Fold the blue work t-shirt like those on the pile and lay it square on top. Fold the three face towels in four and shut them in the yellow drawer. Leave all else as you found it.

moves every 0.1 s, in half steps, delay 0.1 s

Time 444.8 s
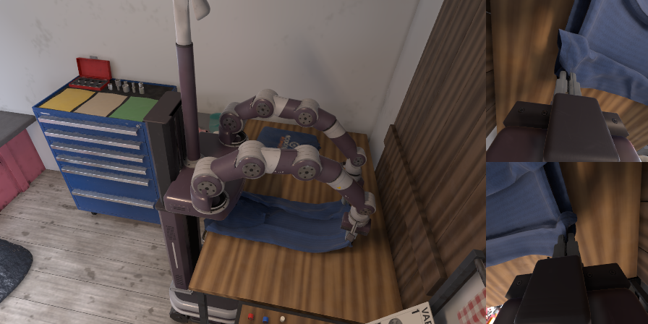C540 R610745434505599512594499467007e551650431 L620745482500599487400501504006e565650507

R463422507495486504500 L463422510506514501500
R455426510496488505500 L455428510506512501500
R450430509497490502500 L451432511504510502500
R451444508498492501500 L452444513502508503500
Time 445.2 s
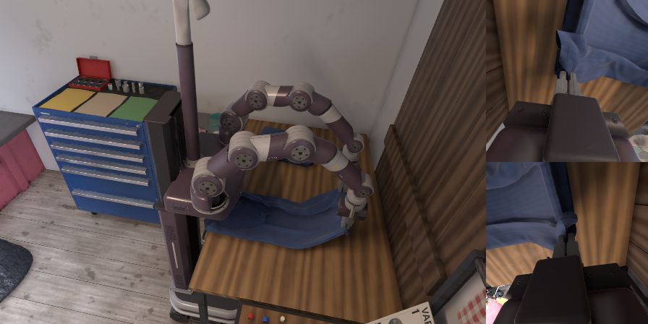C540 R602728436503600509597499476007e544634433 L611729485500600490401501514006e558634508

R459458508500492503500 L458458511501508502500
R472472506500494503500 L470472507501506502500
R484484505 L484484505
R491492501 L491492501
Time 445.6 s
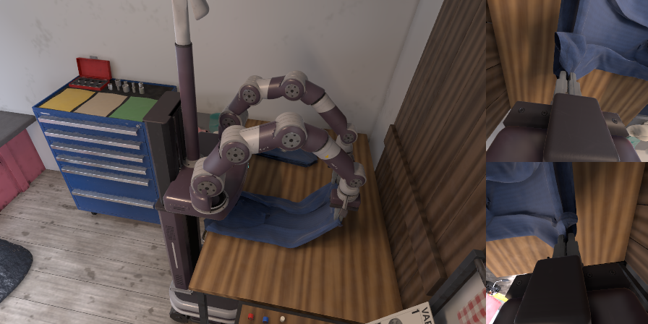C540 R594721437502600509598500481007e537624434 L604720486499600491402500519006e550625510

L496496501
hold
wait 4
B499500500
B492500500
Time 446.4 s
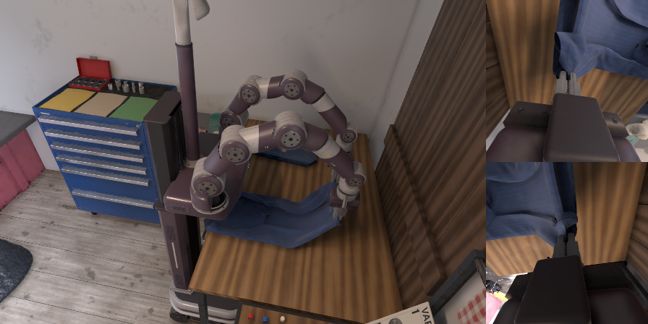C540 R594720437501600509598500481007e536623435 L603720486498600491402500519006e550624510

B482501500
B472501501
B463502501
B454502500
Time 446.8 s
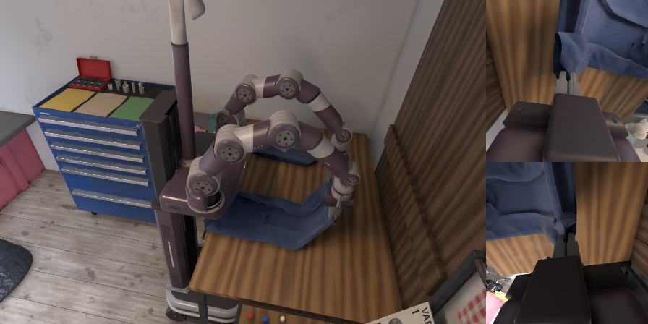C540 R588720439501600509598501481007e529623436 L597720488498600491402500519006e542623512

B447502500
B442502500
B437503500
B435503500
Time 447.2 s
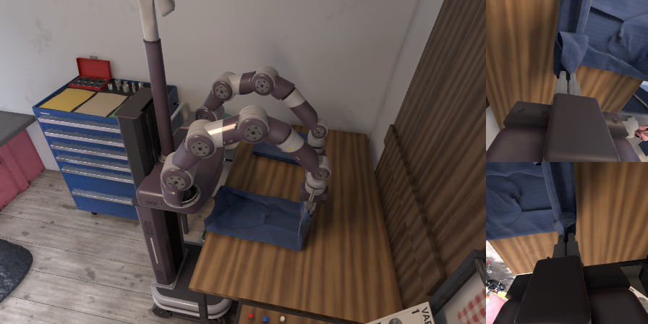C540 R565720444501600509598500481007e507623442 L574720494498600491402500518006e520623517

B434503501
B434503501
B438503500
B442502500
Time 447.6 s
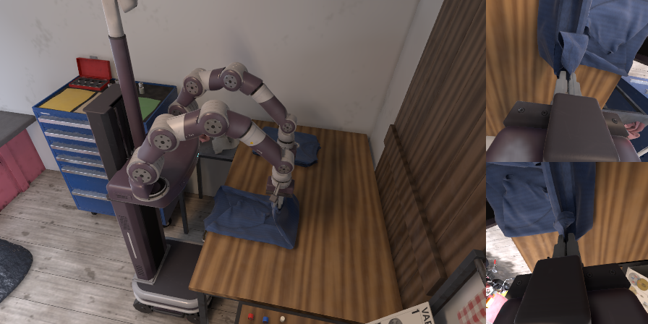C540 R536720452502600509598500481007e479623449 L545720501498600491402500518006e492624524

B449502500
B455502500
B464502500
B473501501
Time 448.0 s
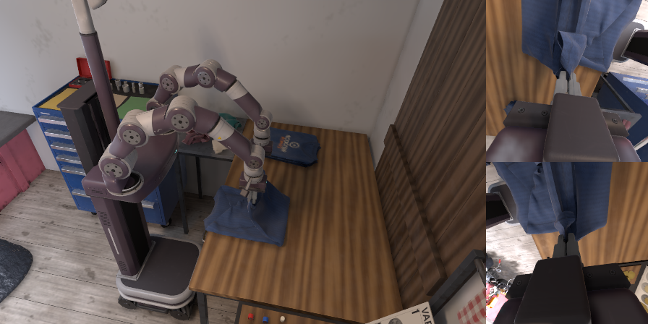C540 R513720457502600509598500481007e456623454 L522720506498600491402500518006e470624530

B483501500
hold
hold
hold
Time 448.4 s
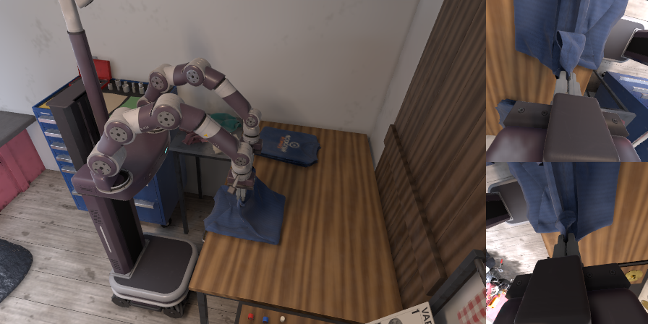C540 R505720459502600509598500481007e448623456 L514720508498600491402500518006e462624532

hold
hold
hold
hold
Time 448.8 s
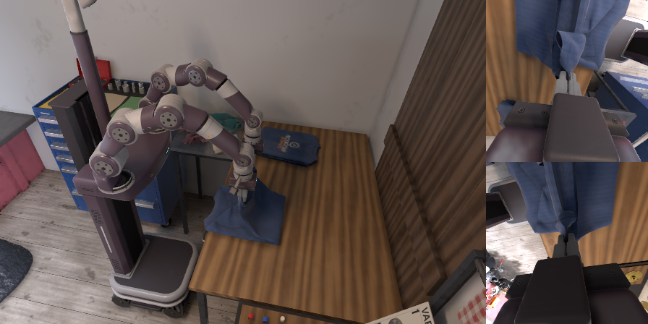C540 R506720459501600509598500481007e448623456 L515720508498600491402500518006e462624532

hold
hold
hold
R493500500499500498500 L494500502500500497500
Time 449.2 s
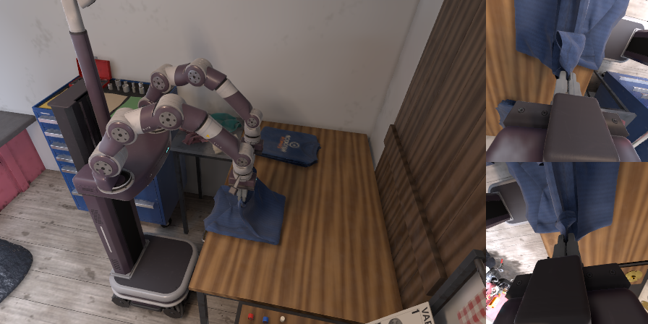C540 R506720459501600509598500481007e448623456 L515720508498600491402500518006e462624532

R488506501498500497500 L490506503499500496500
R482514503497500492500 L482514503500500493500
R478520504496500488500 L478520504502500489500
R469528505494502485500 L471528504501500484500
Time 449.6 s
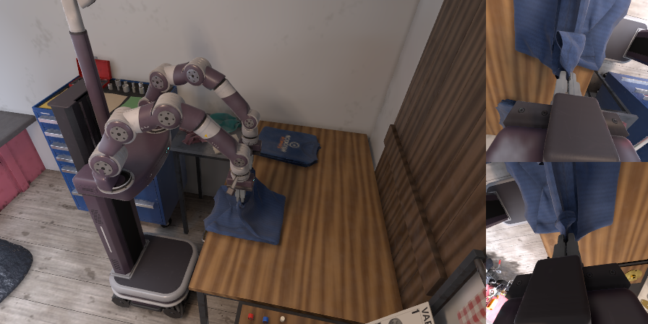C540 R504722459504600508598497481007e447622456 L513722508501600491402503518006e460623532

R465534506493502483500 L465536506499500481500
R463538507491500481500 L463538507499500478500
R464542504491500481500 L466540508502500479500
R465542503490502480500 L469542508502498479500
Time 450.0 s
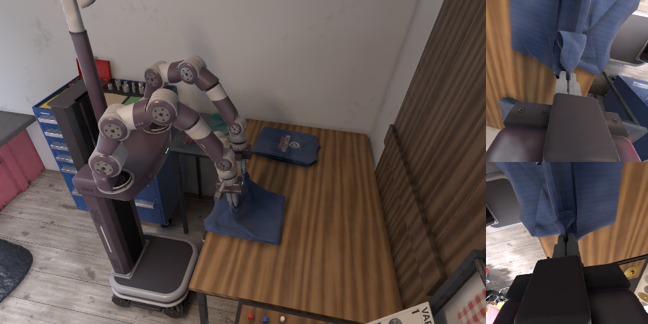C540 R497730460517599502597484481006e442620459 L507730509515598491403516518006e455621531

R469540505490502480500 L470542507499498478500
R471538508494500482500 L471538504497500480500
R474536509494500482500 L471536504499500481500
R476528505494500485500 L475528503500500483500
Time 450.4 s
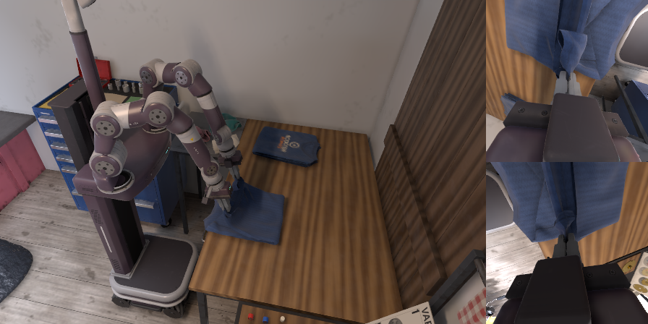C540 R491740461531595497593469482006e437625461 L501740511530595491407531517006e449626531

R481520501495500489500 L484520505501500487500
R490518500496502491500e470528500 L491518504500500490500e474528509
R493518500497502492500e491510501 L494518505499498491500e487518502
R492516499497500492500e501504502 L494518505500498493500e493514500
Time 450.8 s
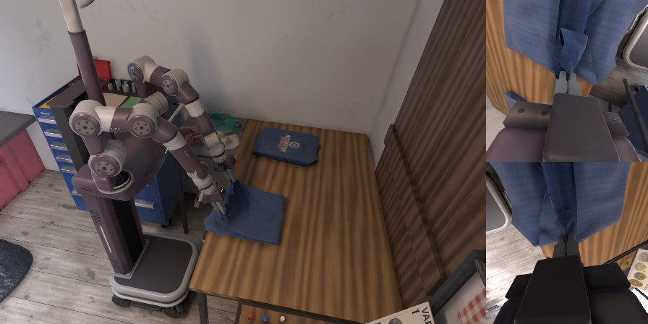C540 R487745462540591493590459483006e425636462 L497745511540591491411541518006e438636534

R490514500497500492500e503502500 L491516504501500492500e499508496
R487518499496502491500e499516506 L489516505500500490500e509504489
R490520500497502490500e500516507 L488518501497500490500e511506487
R492518503499500488500e505514506 L490518497496500488500e507512490
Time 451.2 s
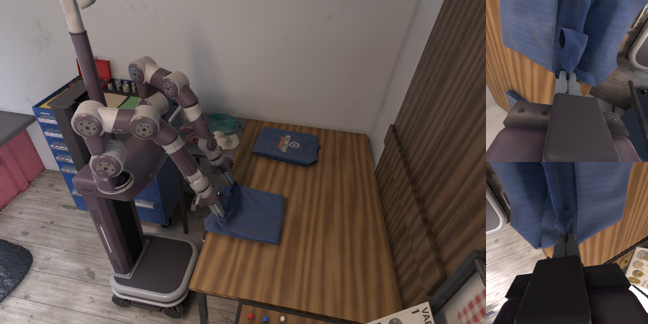C540 R485750462546588490587453483006e425638463 L495749512546588492413547517006e438638533

R492518503499500488500e508516507 L493518500496500488500e504516492
R491520501496500488500e510518507 L491520501497500490500e506516491
R491522501497500485500e514524509 L491524501498500487500e509524486
R492526503497500485500e515528511 L491526501497500485500e511528485
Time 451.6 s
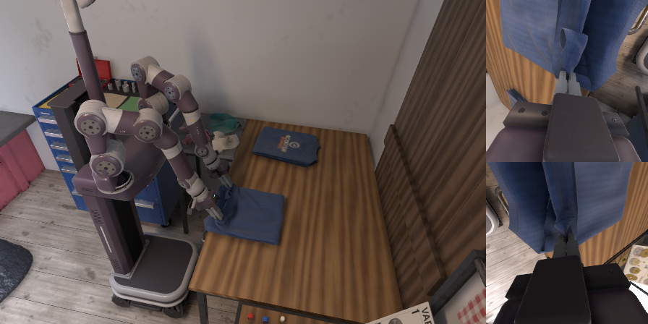C540 R484754462553584489582446484006e427642464 L494754512553584490417554516006e440642531

R492520503499500488500e513524508 L491520501496500488500e508524487
R493510500500500493500 L493510500497500492500e504514492
R496504501 L496504501499500496500
hold
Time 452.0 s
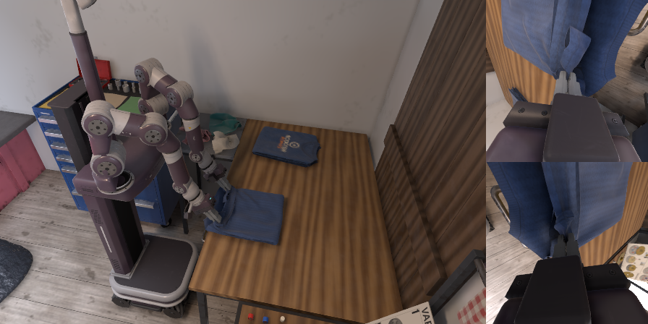C540 R483759463560579488578439485006e429646466 L492759512560579488422561515006e442646528

hold
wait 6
R499500498 L500500500
R499504498e514504502 L502504499
R502510499e522508504 L502508499e516506491
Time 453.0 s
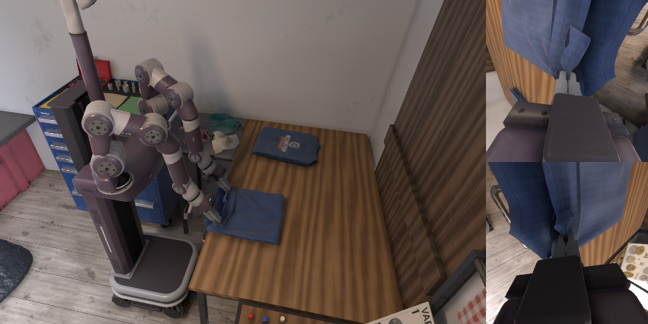C540 R483759463560579488577439485006e429647466 L492759512561579488423562515006e442647528

R503514500 L503512500e519508489
R502510499 L503510500e514508492
R499504498e511504502 L500506500
R497500500499500498500
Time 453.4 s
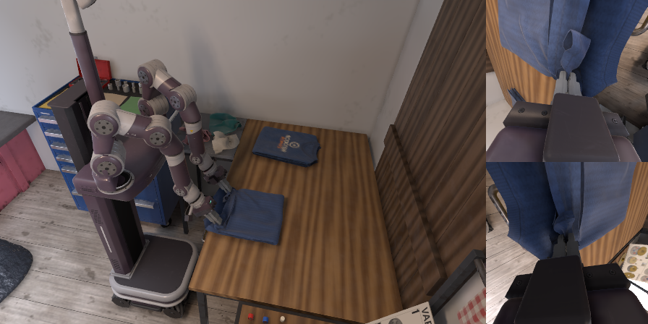C540 R484762463560579488578439485006e433649467 L493762512561579488423562515006e445649527

R498500501
hold
hold
hold
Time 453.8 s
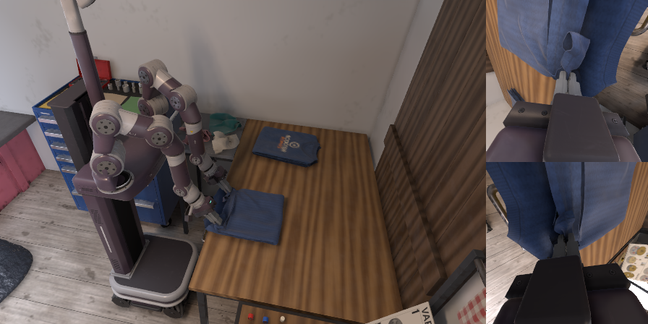C540 R484762463561579488577438485006e434649467 L493762512561579488423562515006e445649526

L498500501
L498502501
L498504501
L498504501
L500504500
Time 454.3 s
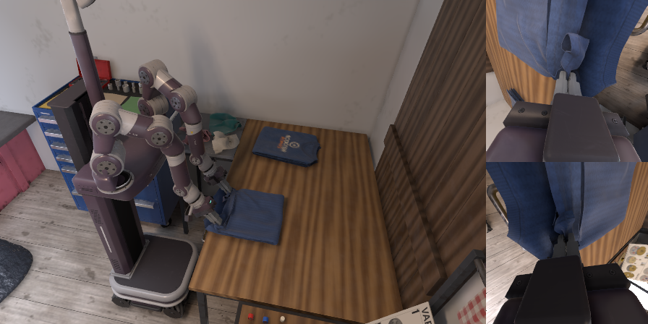C540 R484762463561579488577438485006e434649467 L493763512561579488423562515006e445650526

L500504500
L499504498
hold
L498502501
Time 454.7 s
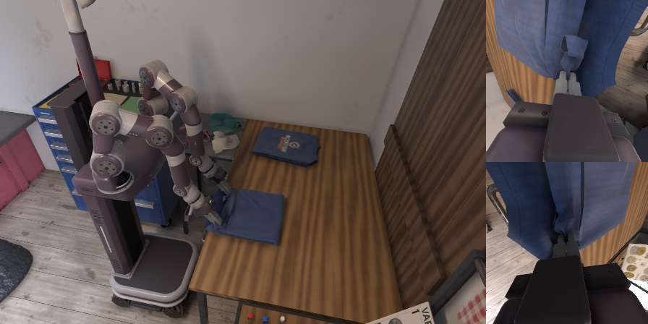C540 R484762463561579488577438485006e434649467 L493764512561579488423562515006e446651526

L498502501501500502500
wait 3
R499500498
R499502498
hold
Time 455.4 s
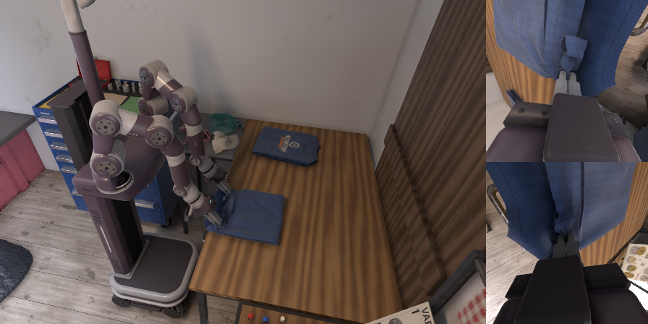C540 R484762462561579488577438485006e434649467 L493764512560579488423561515006e446651526

R498502501
hold
hold
R500500500
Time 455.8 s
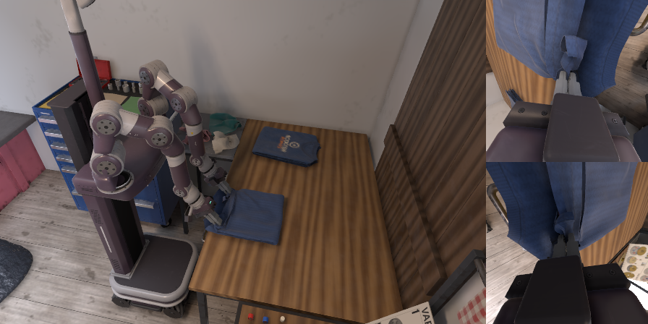C540 R484763463561578488577438485006e434650467 L493764512560579488423561515006e446651526

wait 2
R496500501 L497500502
R493500500e504498502 L492500503e503500498
R487500502 L488500504
R482500503 L482502506
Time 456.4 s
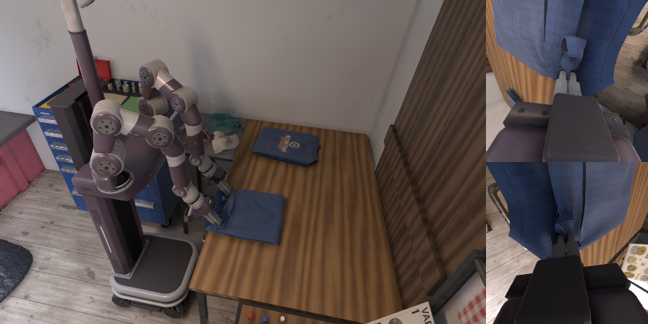C540 R483762463561578488577438485006e434649467 L492763512560579488423562515006e446650526

R478500504 L478502506
R480498503 L476500505
R484498502 L482500503
R490500503 L490500503
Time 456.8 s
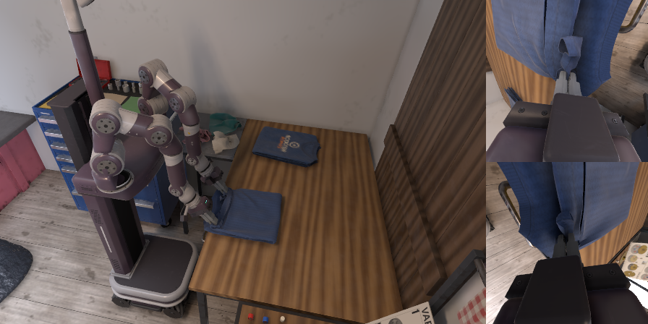C540 R479763463561578488577438485007e433649468 L488764513561579488423562515006e445650525

hold
hold
hold
R500496500500500500496 L498498501
R504494499500500500517 L503496500500500500517
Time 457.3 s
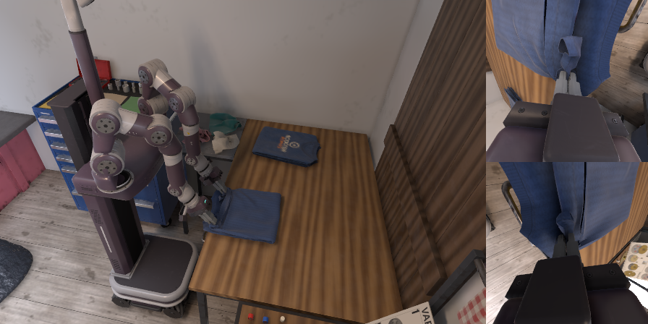C540 R478763464561579488577438485007e433649469 L488764513560579488423562515006e444650525

R509494499 L507494500
R510490497500500500506 L509490499500500500522
R506484498 L504488499
R502480499 L502484499
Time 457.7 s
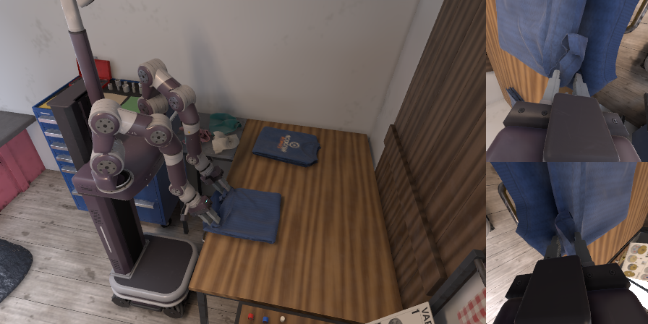C540 R480761463561579488577438485029e433648468 L489762513561579488423562515029e444649526

R496480501 L497480500
R494478502 L494478502
R490478503 L491476501
R485476503 L485476503
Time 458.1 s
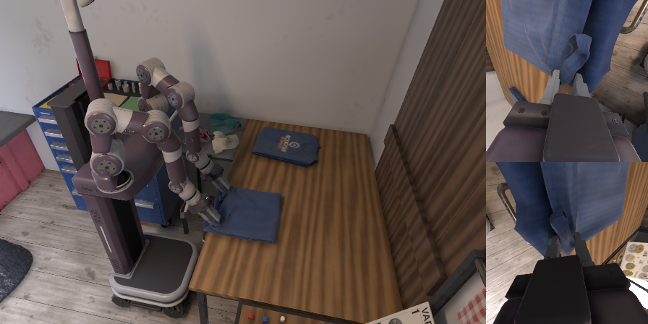C540 R480757463561579488577438485029e431644468 L489758513560579488423561515030e443645526

R479474505 L478476504
R474474504 L474474504
R474478504 L475478506
R476482505 L476482505
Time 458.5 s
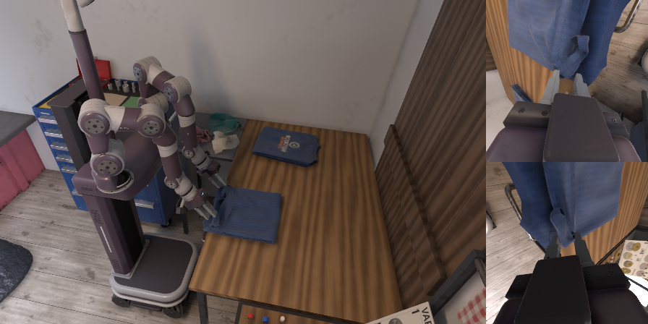C540 R475752464561579488577438485029e428638468 L485753513560579488423562515030e439640527

R482488503 L482488503
R487494502 L490492503
R494496502
R498498501
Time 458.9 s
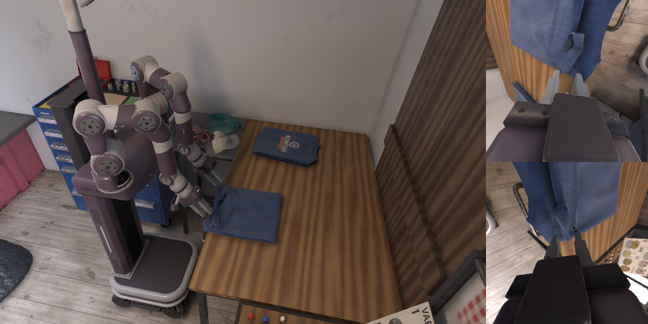C540 R471749465561579488577438485029e425636469 L481750514560579488423562515030e437637528

hold
hold
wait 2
R502498499498500501500 L500498500501498502500
R504496499498500504495 L503494498502498503495
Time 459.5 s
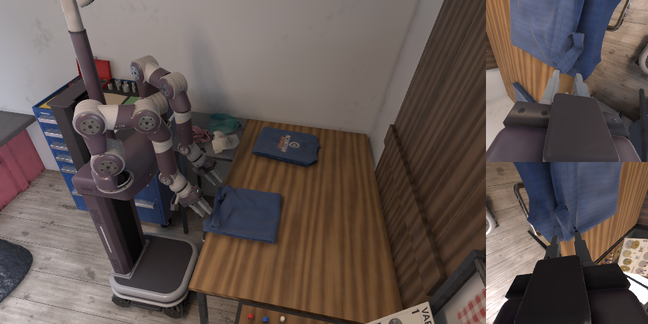C540 R471749465561579488577438485029e425635469 L481750514560579488423562515030e437637528

R510494500498502507500 L508492497506498505500
R514494499495502511492 L512490496508498507492
R522492499493502515500 L518488494510498510500
R524490500493504518495 L521486492514496512495
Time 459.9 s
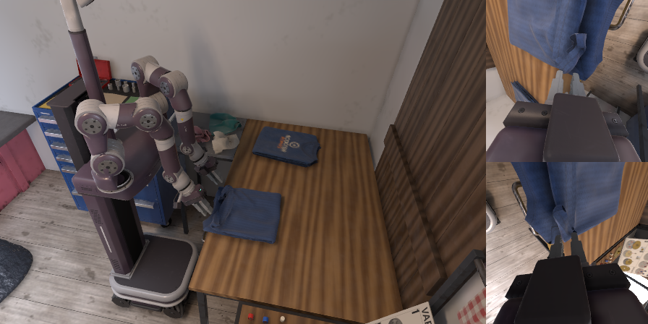C540 R473748465556581486580442486018e427634469 L483749514557581492420558516019e438634527

R524492500496504518500 L523490491513496515500
R526496498497502520497 L523494491510496517497
R523498498500502520500 L523496491509498519500
R522498499504502519500 L521496492506500518500
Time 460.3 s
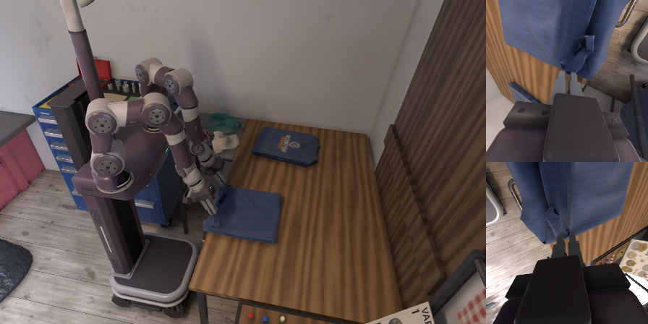C540 R479747464544588481587453486010e435630471 L488747512548588501413546519011e444630522

R522498499504502519500 L520498493504498519500
R520498497504502519497 L520498493503498520496
R522498496504500519500 L522498494503500520500
R523498498506500518500 L522498494503500518500
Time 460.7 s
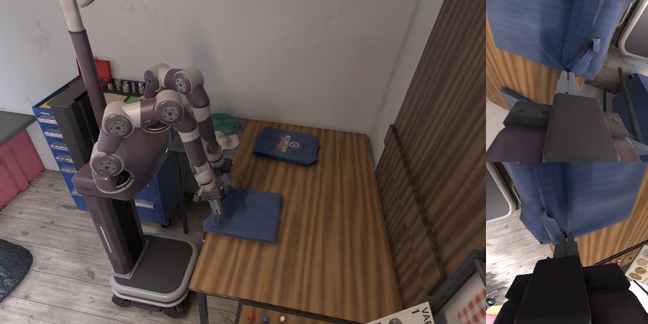C540 R484747464529594483593468484005e446627470 L493747510533594505407531519003e455627519

R523500498506500515500 L521500492500500517500
R523502498508500511500 L521500492498500514500
R523504498510500510495 L524504492497500512495
R524508500511500512500 L526508491496500515500
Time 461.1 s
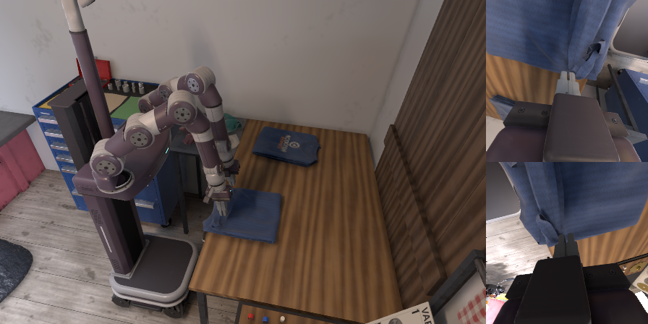C540 R489748463516598487597482482005e455626467 L497748509519598506403518519003e465626517

R523514498511500515500 L521514492494500519500
R517520500512498516500 L514520492494500519500
R508526501512500513500 L506526495495500516500
R502532503508500507500 L502534496495500511500
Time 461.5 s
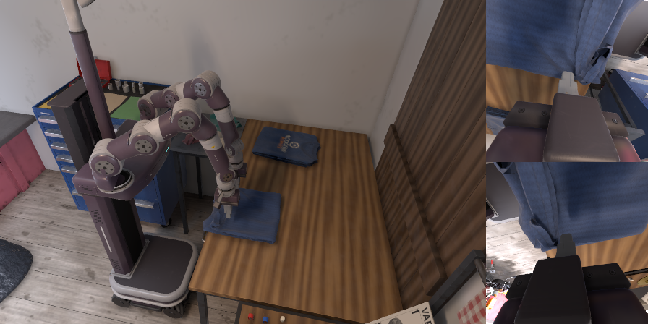C540 R494751463504600495598495481000e459632463 L502751508506600503402505518000e470632520

R498534501505500504500 L499534498496500505500
R496526501 L496524501
R497514500 L498514501
R497504502500500500500 L498506501500500500500
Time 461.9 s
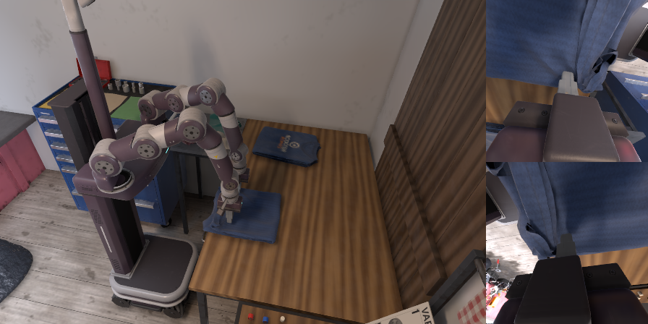C540 R494758463500600500598500481000e463639462 L503758507500600500402500518000e474638520

R498498501
hold
L497498500
hold
R498500501
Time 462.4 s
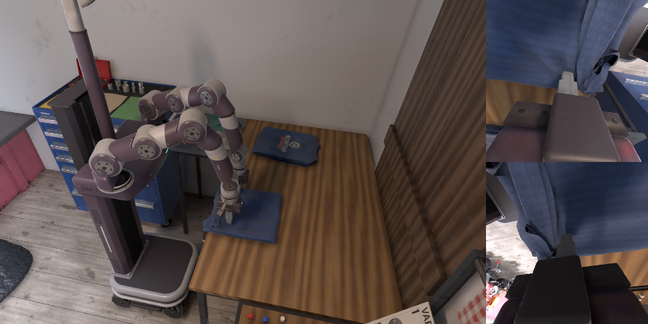C540 R494759463500600500598500481000e463639462 L503759507500600500402500518000e474639520

R498502501 L498500501
R499504498 L498504501
R499506498 L498508501
R499508498 L498508501
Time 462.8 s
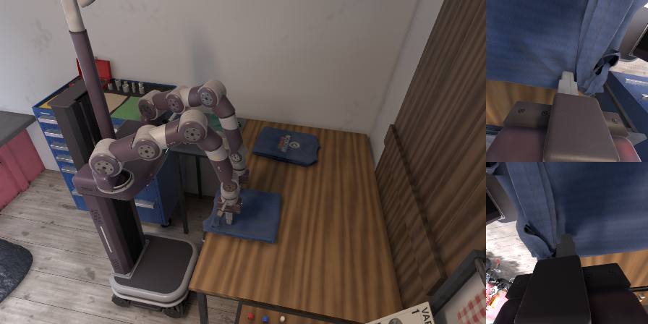C540 R494760463500600500598500481000e463640462 L503760507500600500402500518000e474640519

R498510497 L500508503
R496510498 L500508503
R497510500 L498510501
R499508498 L498510501
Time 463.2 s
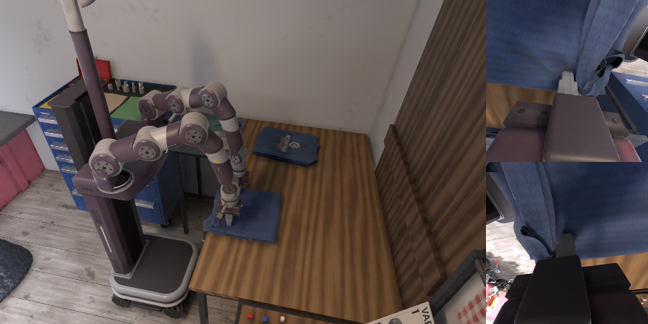C540 R494762462500600500598500481000e464642461 L503762508500600500402500518000e475642519

R498508497 L498508501
R496508498 L498508501
R497508500 L498508501500502500500
R499508498 L500508503
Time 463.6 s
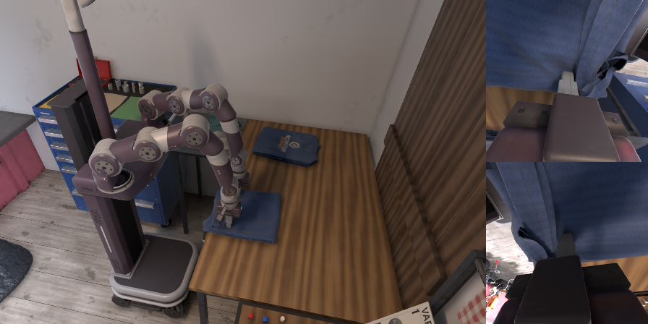C540 R494765462500600500598500481000e465644461 L503764508500600500402500519000e476643519

hold
R498498501 L498498501
hold
hold
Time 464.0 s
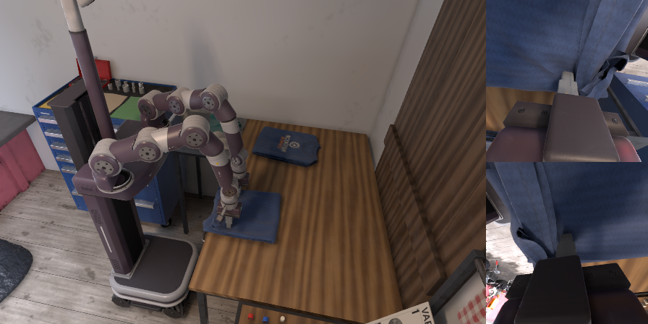C540 R494765462500600500598500481000e465644461 L503765508500600500402500519000e476644519

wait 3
R497500500500500500510 L498500501500500500510
R494500499 L494500502
R490500500500500500516 L490500503500500500516
R487500502 L487500502
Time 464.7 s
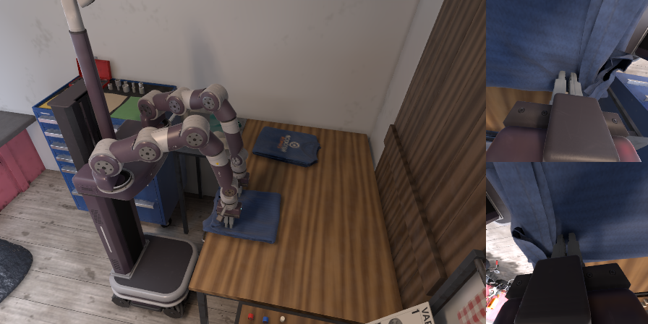C540 R494765462500600500598500481009e465644461 L503765508500600500402500519010e476644519

R485500503500500500510 L487500502500500500511
R485500503 L485502503
R485500503500500500511 L485502503500500500511
R485502503 L485500503
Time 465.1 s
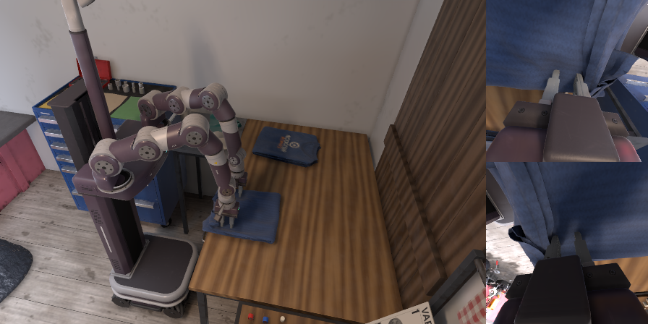C540 R491765462500600500598500481030e465643461 L500765508500600500402500519031e476643519

R487502502500500500511 L485500503500500500511
R487500502 L484502502
R485500503498500501510 L484502502500500500510
R482502503 L485502503
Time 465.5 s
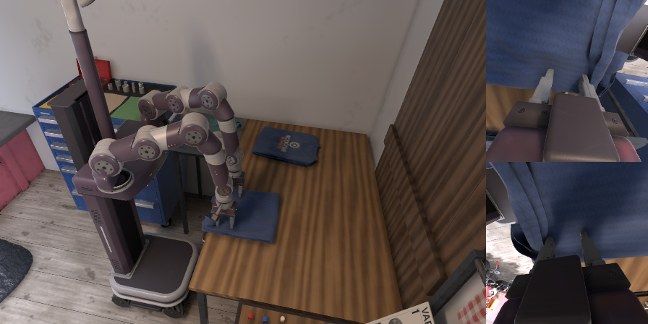C540 R489765463501600500598499481051e464642462 L498765509501600500402501519051e475642519

R485502503501498502511 L485500503501500502511
R485502503 L485500503
R487500502500500500511 L485502503500500500511
R484500502 L485502503
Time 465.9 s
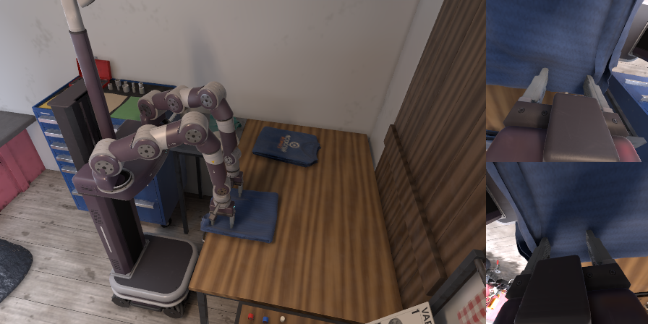C540 R486765463500600500598500482071e464642462 L495764509500600500402500519071e475641518

R485502503500500500510 L485500503501500502511
R485502503 L485502503
R487500502 L487502502
L490500503
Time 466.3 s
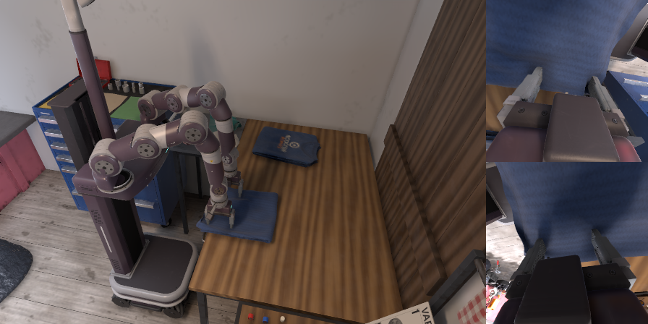C540 R484765464501600500598499481091e464641463 L493765510500600500402500519092e474641518

R494502502
R496502501
L496502501
hold
hold
